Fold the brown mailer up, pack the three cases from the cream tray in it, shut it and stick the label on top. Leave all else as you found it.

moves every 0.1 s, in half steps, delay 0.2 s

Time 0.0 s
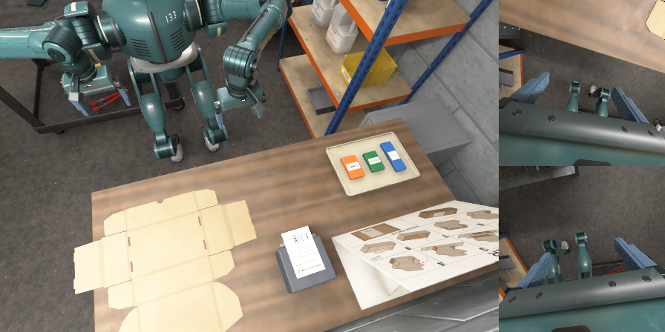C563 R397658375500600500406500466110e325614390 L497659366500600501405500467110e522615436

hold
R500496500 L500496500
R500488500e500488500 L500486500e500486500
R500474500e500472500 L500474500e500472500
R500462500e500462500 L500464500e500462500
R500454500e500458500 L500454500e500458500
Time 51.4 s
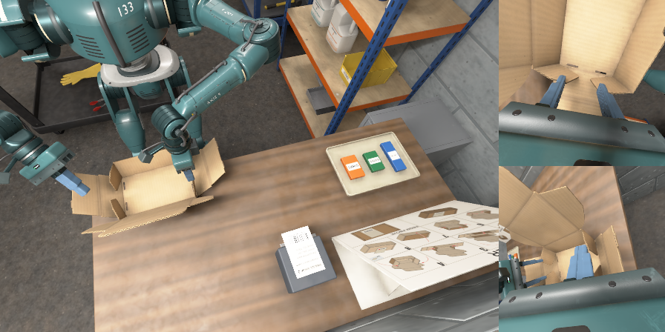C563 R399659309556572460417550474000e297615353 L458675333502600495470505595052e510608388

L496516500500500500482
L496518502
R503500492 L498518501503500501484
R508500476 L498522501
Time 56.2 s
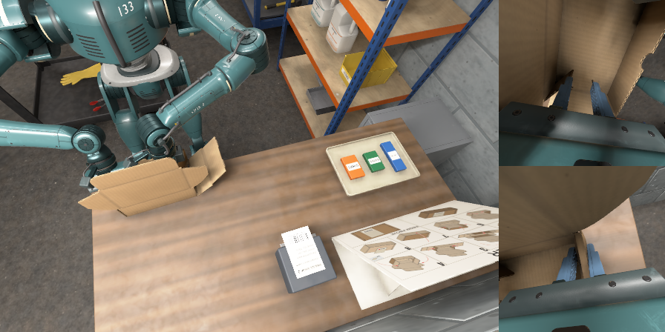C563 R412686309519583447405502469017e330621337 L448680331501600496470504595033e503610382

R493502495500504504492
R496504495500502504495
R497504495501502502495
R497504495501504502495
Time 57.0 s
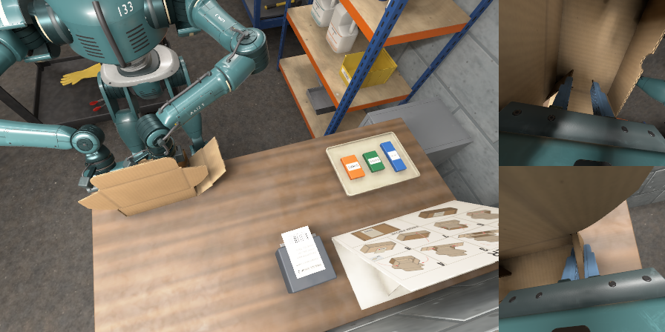C563 R411686308517583447405500469009e330620337 L448680331501600496470504595033e503610382

R500530496
R501532497502502499508
R500532500
R499530498
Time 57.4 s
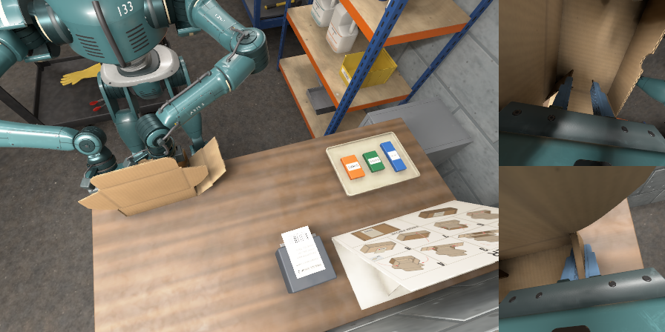C563 R411688308517583447405500470010e331621336 L448680331501600496470504595033e503610382

R499528498
R501532497
R501538497498502501500
R501542497
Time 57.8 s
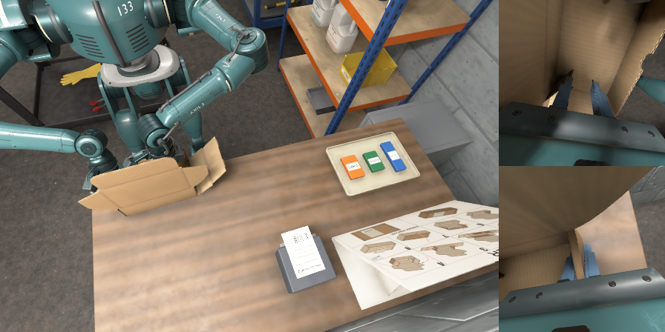C563 R411691308517584448405501470010e331623336 L448680331501600495470505595033e503610382

R500542496
hold
R500540496
hold
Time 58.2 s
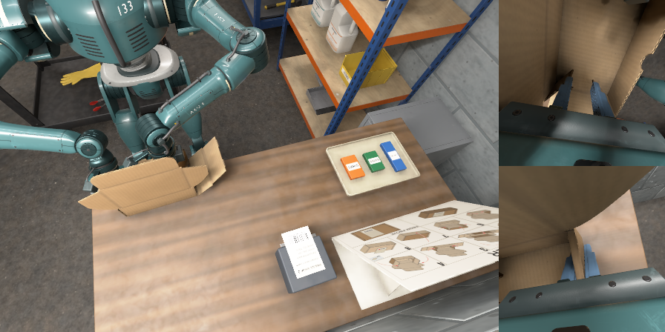C563 R411691309516585449405500470010e331623336 L448680331501600495470505595033e503610382

R500538496495502498490
R500524496
R502512495
R502510495493502499500
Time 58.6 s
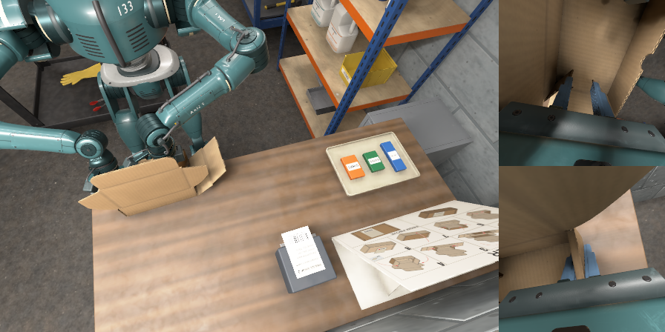C563 R411691309516585450405501470010e331623336 L448680331501600495470505595033e503611382

R502510495
hold
hold
hold
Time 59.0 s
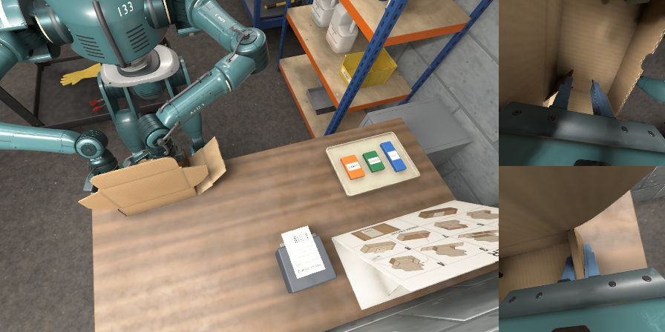C563 R411691309516585450405500470009e331623336 L448680331501600496470504595033e503610382

hold
L507512505504500500515
L511508508506500499529
L516506510506498499500
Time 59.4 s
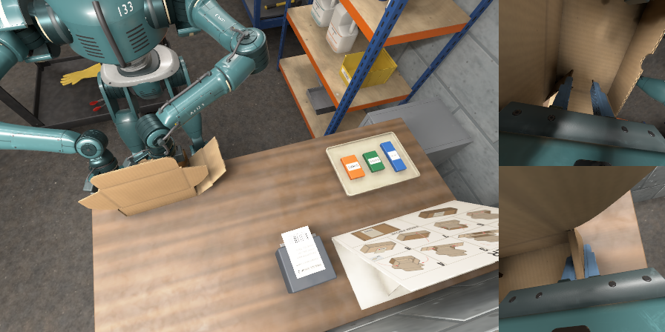C563 R411691309516585450405500470009e331623336 L448680331501600496470504595033e503610382

L517504512506498499530
L512506512
L505508511508500498526
L502510508
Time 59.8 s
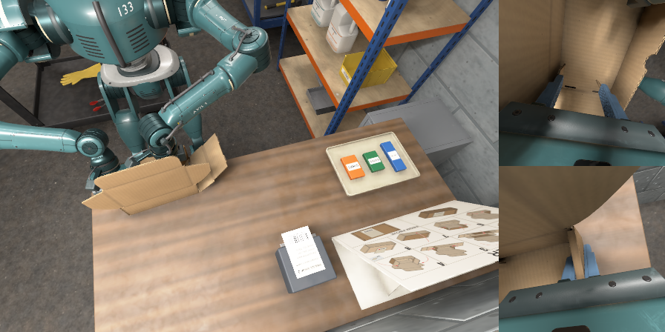C563 R413691310519584449406501466009e331623336 L449678331499600497469503595068e504610382

L501510506504504498524
L502512504
L504512503
hold
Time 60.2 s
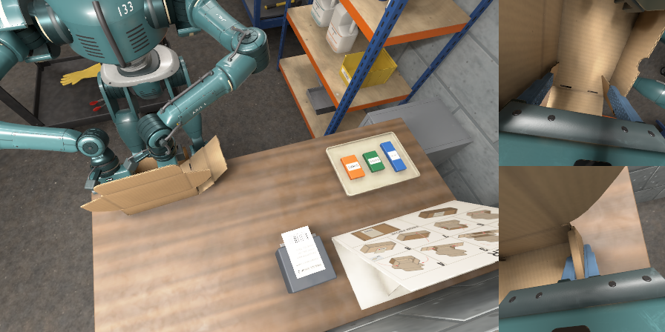C563 R412691309517584449405501470009e332623336 L448678332498600500467500594101e504610382

L506512499500506496500
hold
hold
L507474501499502498500
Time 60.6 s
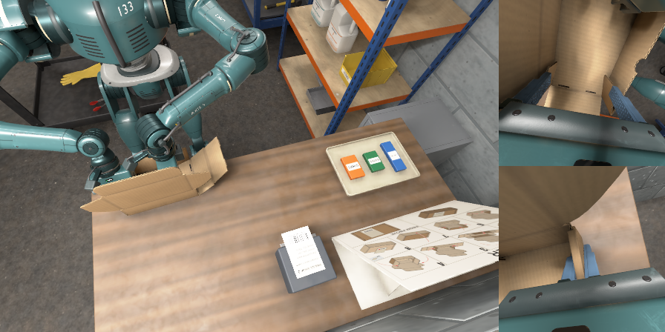C563 R412691309516585449405500470009e332623336 L448678332499600500467499594104e503610381

L511440504498496501487e515462517
L520434510493476512500
L528452517489454523477
L536468518488442530500
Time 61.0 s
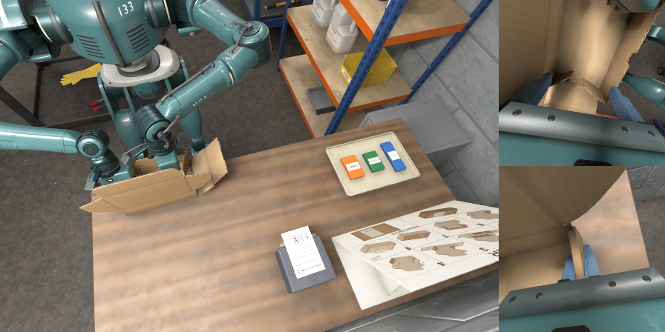C563 R412691309516585449404500471009e332623336 L449670333497600499463500593096e504607383

L535474517489440532482
L536476518488440530500
L537474518488440530483
L542476518491440531500e548506586
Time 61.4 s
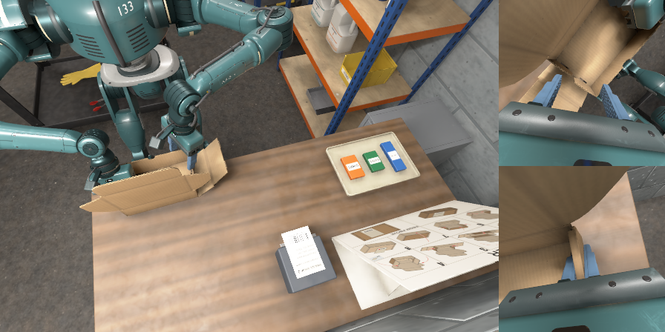C563 R412691309516585449404500471009e332623336 L457662337479596484427495569065e519606397

L547480515491440531484
L558490514491438531500
L570500515492440530486
L580508515493440532500
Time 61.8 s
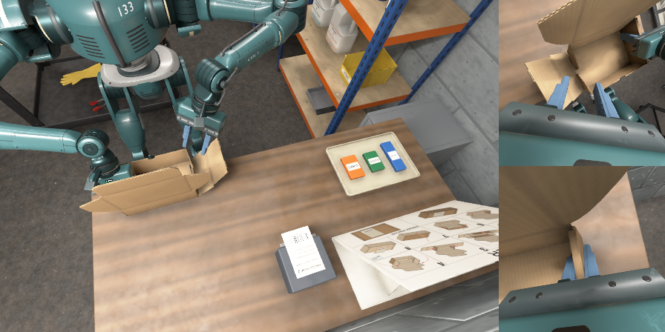C563 R412691309516585449404500471009e332623336 L468657342469587461406478525040e532610422

L586516512493440532489
L583532502493444528500
L577554489492448524500
L551580469491466513500
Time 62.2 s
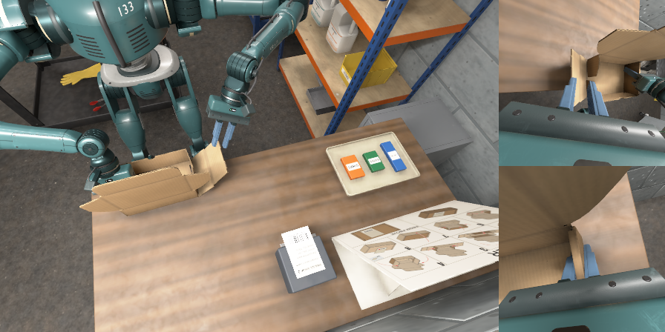C563 R412691309516585449404500471009e332623336 L486661344472577443411456485020e535616442

L524592457490484503500e500512469
L507566468e499506470
hold
hold
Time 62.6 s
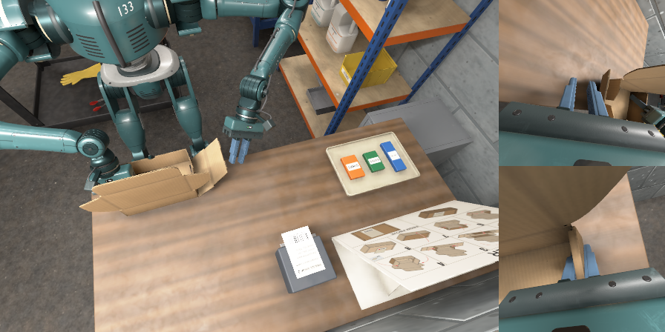C563 R412691309516585449404500471009e332622336 L493676338478572434418450473020e535619440

hold
hold
hold
L500502496
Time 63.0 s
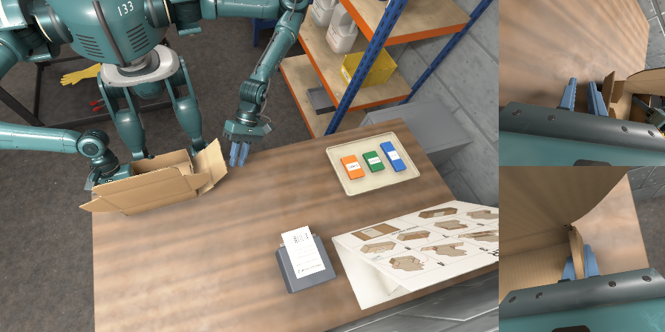C563 R412691309516585449404500471009e332623336 L493677338478572434418450473020e535619440

hold
hold
L499502498
hold
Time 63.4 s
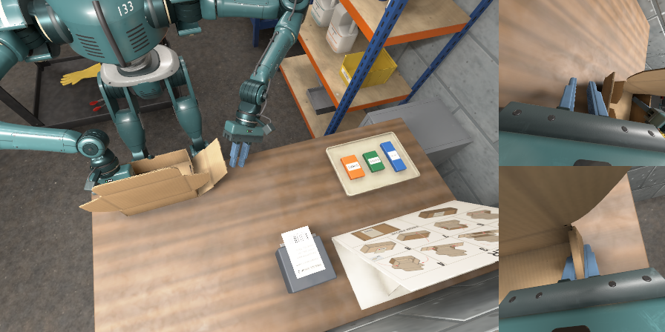C563 R412691309516585449404500471009e332623336 L493677337478572434418450473020e535619440

hold
L480486485500502500506
L459470475500504500517
L449462473500504500500
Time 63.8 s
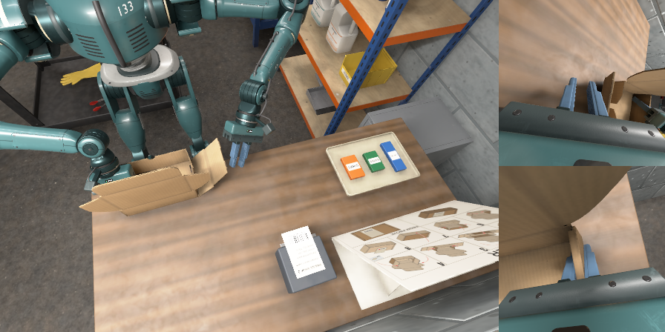C563 R412691309516585449404500471009e332623336 L492676336478572434417450474025e535619438

L448464479500502500513
L444470480
L441482480501500497511
L438496477502500495500
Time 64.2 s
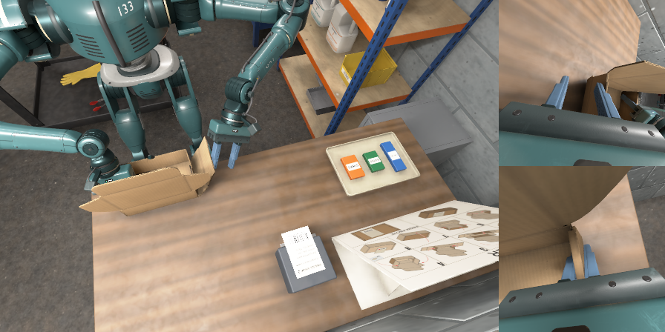C563 R412691309516585449404500471009e332623336 L480668332476572434417450475047e534618430

L438508477503500492504e481496434
L440520478504500489500e474496428
L445530478503500488496
L452542479505500487500
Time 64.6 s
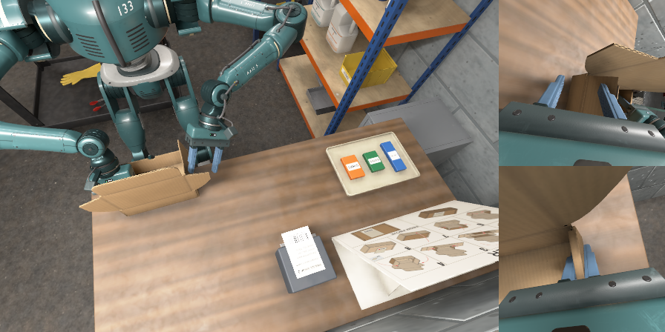C563 R412691309516585449404500471009e332622336 L467669327481574436414456474060e530617415

L460550482506500484492
L476550487507500479500
L491548491508500476490
L505546493508500471500
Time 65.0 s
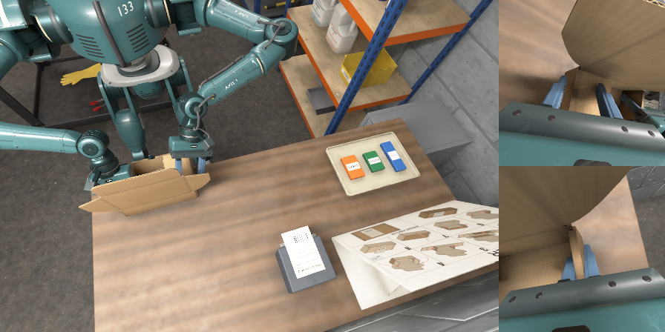C563 R412691309515585449404500471009e332623336 L459678324491579439409468473051e522620401

L513546498509500469490e470496461
L518540500511500468487
L520526499509500469480
L515508499507500481500
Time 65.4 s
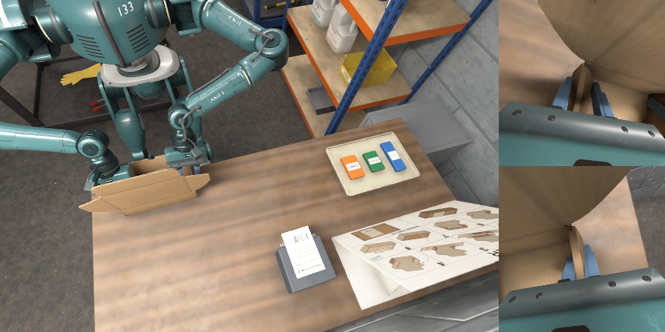C563 R412691309515585449404500471009e332623336 L460686323506582443405488472030e518620395

L513502500505498491490
L511502499505498496490
L508504498503500496491
L508504498503500496491
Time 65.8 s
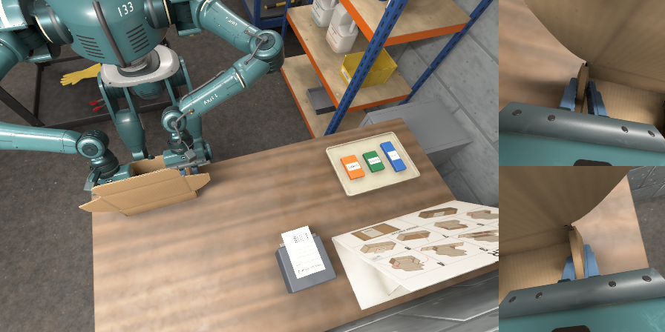C563 R412691309515585449404500471009e332623336 L461686323515583446404498472018e514618391

L508504498503498496491
L508504498501498497492
L501504497501500497495
L501504497502500499495
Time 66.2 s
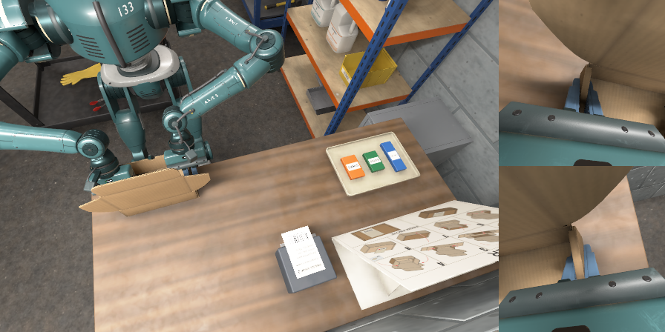C563 R412691309515585449404500471009e332623336 L462686323515583446404499472009e515618391

L501504497500500500495
hold
hold
L501514497500500500508
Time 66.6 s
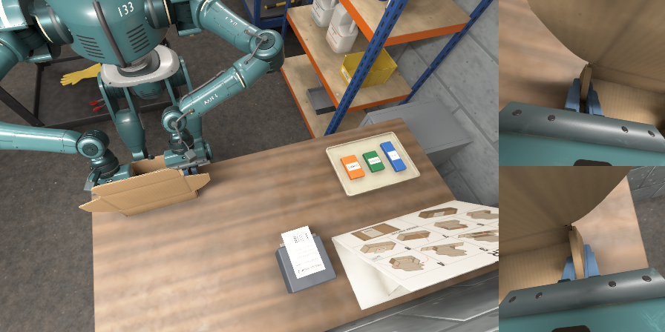C563 R412691309515585449404500471009e332623336 L462686323516583446404500472009e514618391

L501522497
L501528497
L499532498
L500530500
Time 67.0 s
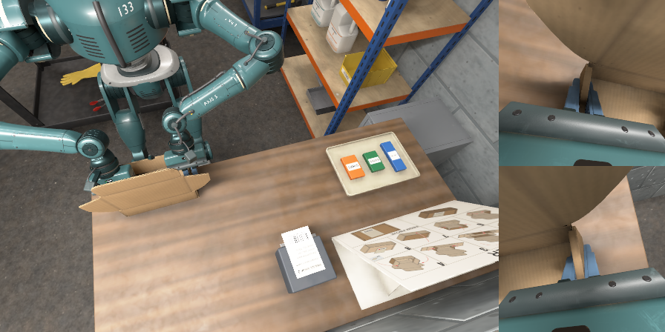C563 R412691309515585449404500471009e332623336 L462687323516582446404501472009e514619391

L500528500
L500530500501498502508
L500534500
L502538499
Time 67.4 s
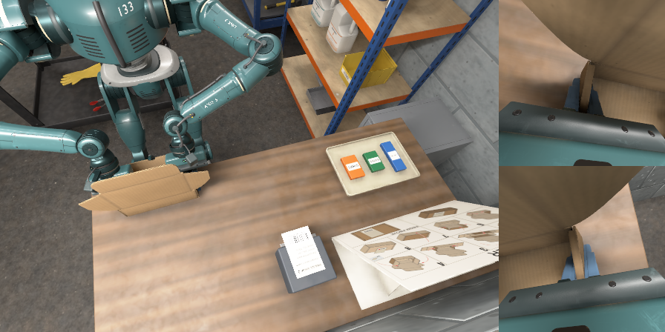C563 R412691309515585449404500471009e332623336 L462690323516583446404500472010e514621390

L501542497
L501542497
hold
hold
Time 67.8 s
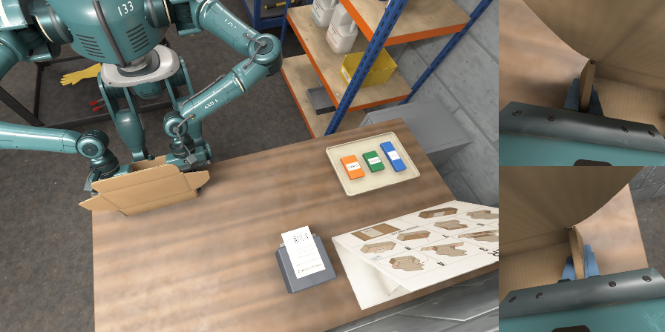C563 R412691309515585449404500471009e332623336 L462691323516584448404500471010e514621390

R499508494 L503524496495500498490e496506497
R499506494 L503510496
L501506497
hold
